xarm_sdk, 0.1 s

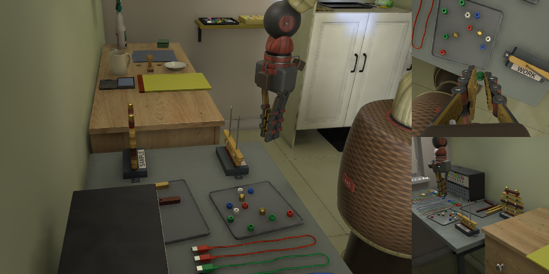R 445 -21 969, 0 0 -100, 51 -86 0, 12. Base. Camera 735 781 1384, -14 -88 -46, -99 14 3
arm.set_servo_cartesian([445.3, -21.0, 968.7, -179.9, 0.0, 30.8])
arm.set_gripper_position(80)
base.move(0.0, 0.0, 0.0)

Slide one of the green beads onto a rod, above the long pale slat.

arm.set_servo_cartesian([459.6, -52.8, 991.3, -180.0, 0.5, 20.8])
arm.set_gripper_position(0)
base.move(0.1, 0.0, 0.0)
